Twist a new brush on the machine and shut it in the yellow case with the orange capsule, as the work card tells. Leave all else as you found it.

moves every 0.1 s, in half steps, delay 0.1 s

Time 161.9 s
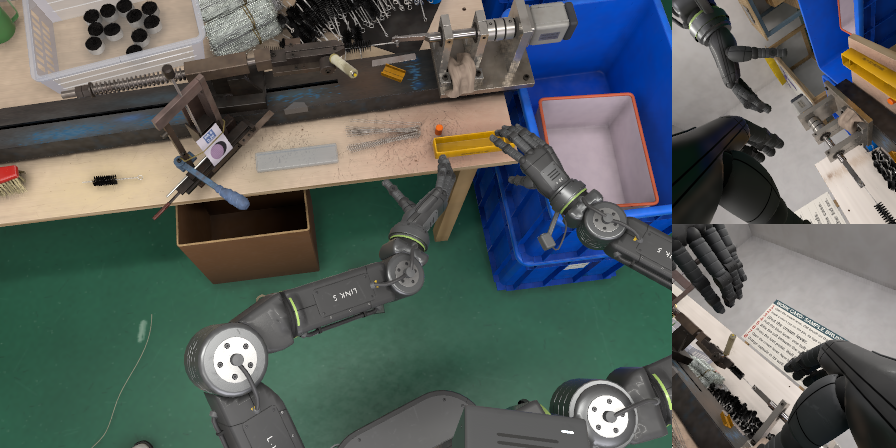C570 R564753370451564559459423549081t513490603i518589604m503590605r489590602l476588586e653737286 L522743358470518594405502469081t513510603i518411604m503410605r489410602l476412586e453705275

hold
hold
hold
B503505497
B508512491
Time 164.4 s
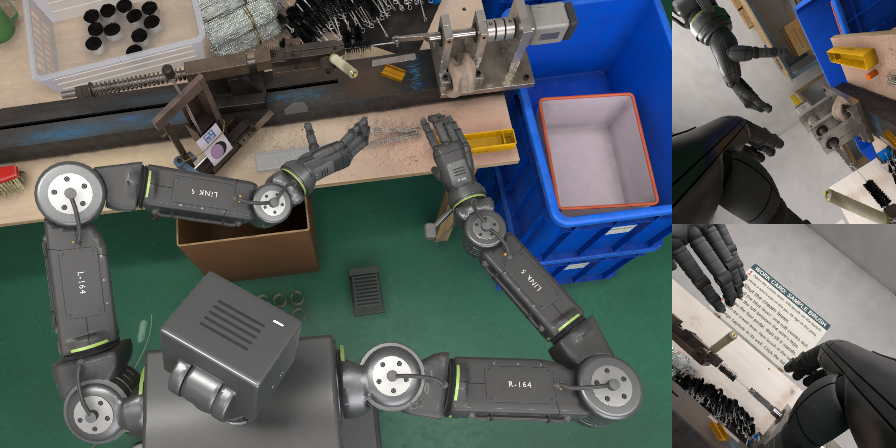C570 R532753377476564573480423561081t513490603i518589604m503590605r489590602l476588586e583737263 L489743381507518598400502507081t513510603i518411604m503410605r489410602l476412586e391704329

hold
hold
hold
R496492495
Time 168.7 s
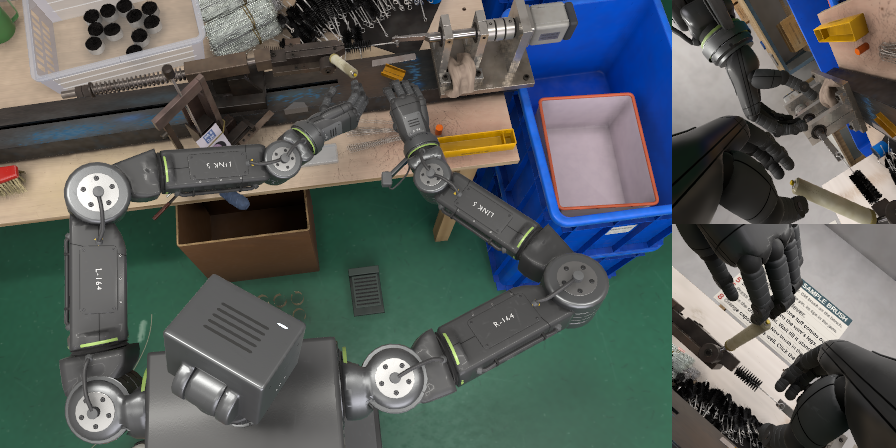C570 R514761405477565573481424562032t512518604i518561605m503562605r490562602l477564592e576734300 L492748404508518598400502508026t513480604i518441605m503442605r490441602l477439592e396714333

L504516556
L502514555500502497500
L482508547501500487500e535584514
L462504537502500476500e505604514
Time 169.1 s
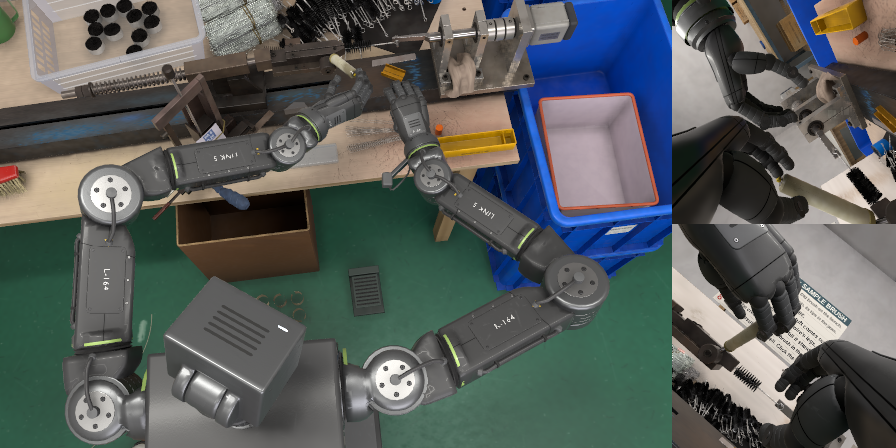C570 R515761404477564573481423561032t512518604i518561605m503562605r490562602l477564592e576734300 L494749411509518598400503509027t513480604i518441605m503439605r490441602l477439592e399721334

Re495506511 L443498514504500465500e476618508
L432492495507500458500m500502500
L426494486507500455500
L425504488506500454500
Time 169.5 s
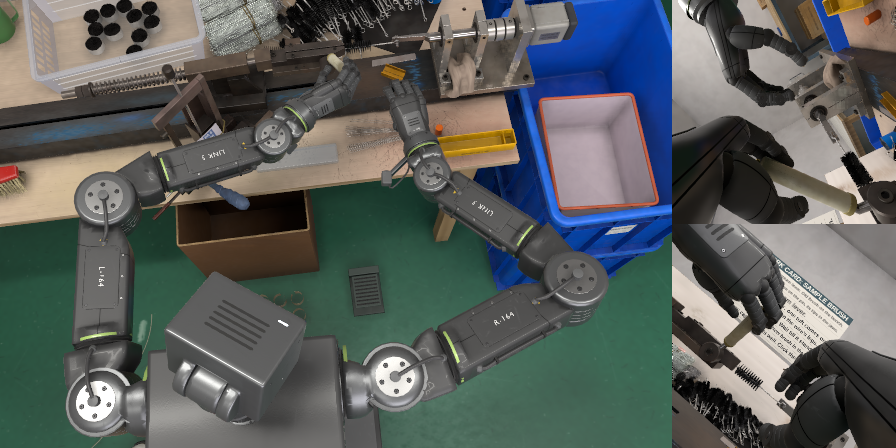C570 R514761405477565573481424562032t512518604i518561605m503562605r490562602l477564592e576733300 L487749415513515598403521509028t513480604i518439606m503439606r490441602l477439592e388737334

L426516489508498453500i500503499m501504499e491658470
L430524489509498454500
L442524488509498461500m501505498
L452522488508498470500i500502500
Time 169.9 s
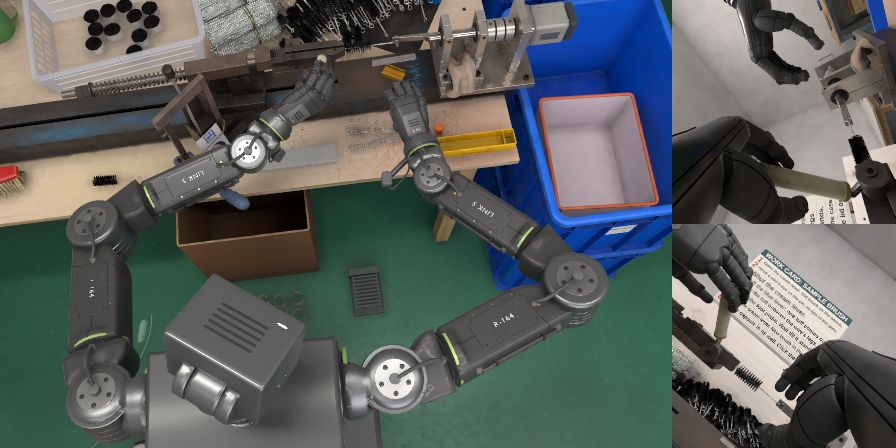C570 R514761405477565573481424562032t512518604i518561605m503562605r490562602l477564592e576733300 L476751414515508598411544510026t513480604i518441605m504441606r490441602l477439592e382760328

L466516490505498479500i500501500
Li500500501
Li500499500m500502499
hold
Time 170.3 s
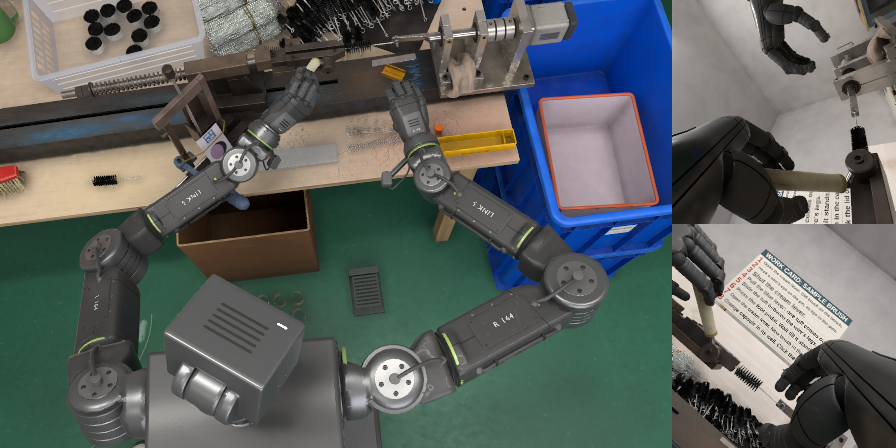C570 R515761405477565573481424562032t512518604i518561605m503562605r490562602l477564592e576733300 L472754413516505599416553511026t513480604i518441606m504441605r490441602l477439592e383771324

L495494494
hold
R487494507503502500500 L495492486
R478494524504506499500 L494492475501500502500m500505498
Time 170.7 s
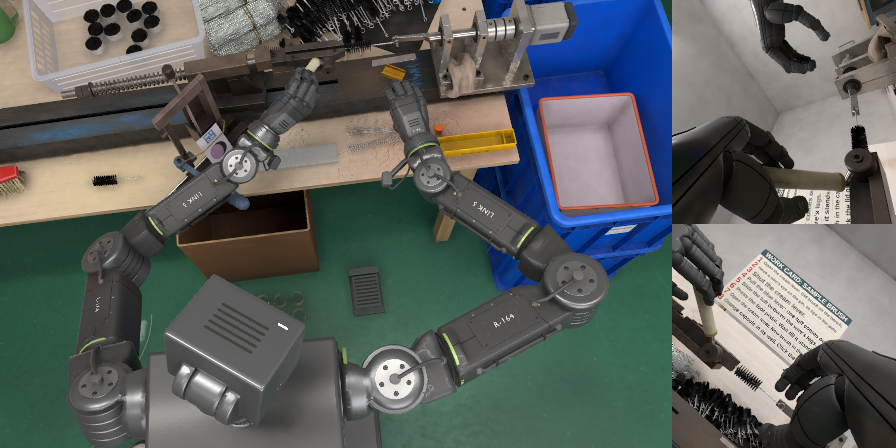C570 R515761405477565573481424562032t512518604i518561605m503562605r490562602l477564592e576733301 L472754413515505599416554511027t513480604i518441605m504440605r490441602l477439592e383771324

R459492549508512501500 L494490460500500503500
R440488575511518502500e437506602 L494486443498500504500
R427486594515522504500e416510619 L495480442491502504500
R420484604517524503500e399512624 L498468450479504505500m500505499
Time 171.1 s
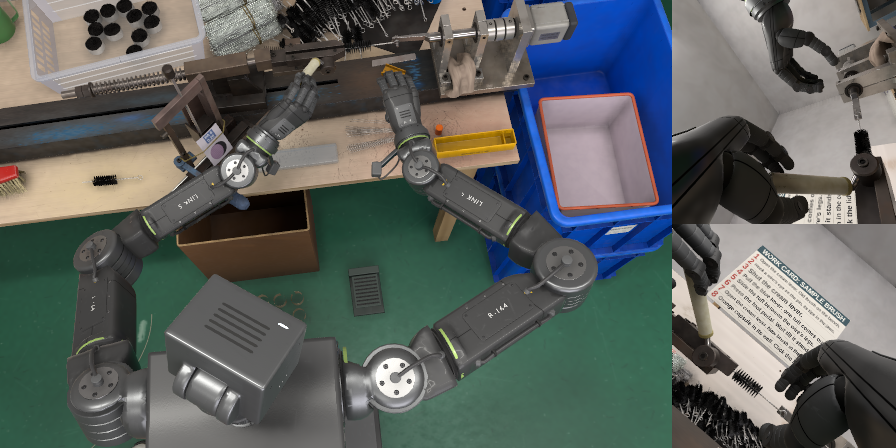C570 R509760414482562577485421560032t512518604i518561605m503562605r490562602l477564592e568733313 L471753408515506599415552510026t513480604i518441605m504441605r490441602l477439592e377766324

R430492597514522502500e399520610 L503462466469504505500
R447504580511516502500e413526582 L505456477462504505500m500498501
R467514563 L509452481457506506500m500497501
R482522550 L508450484456506507500m500497501
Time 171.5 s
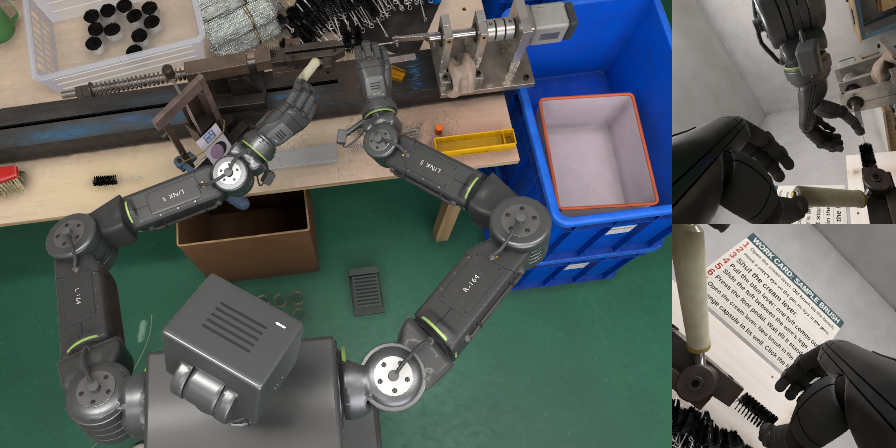C570 R499760430489556582492417555032t512518604i518561605m503562605r490562602l477564592e555734327 L472747403517522596414552503025t513480604i518441605m504444604r490441602l477439592e372748328

R488524541 L508454484459506505500
R491522531 L505462487465504506500m500499500
R494516522 L502472489475502503500m500499500
hold
